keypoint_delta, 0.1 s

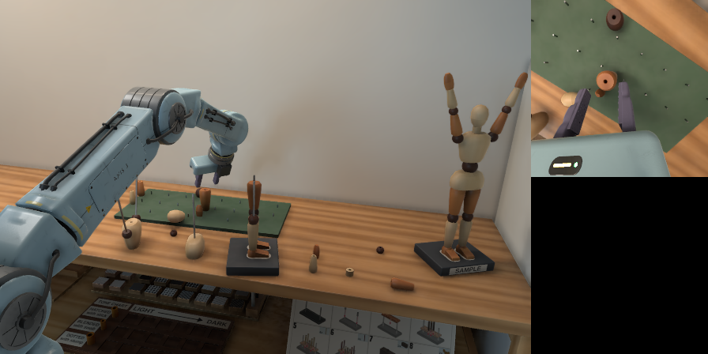R -136 437 1167, -24 88 40, 86 0 52, 44. Camera 541, 1 34 94, 100 -2 0

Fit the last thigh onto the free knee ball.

R499505502
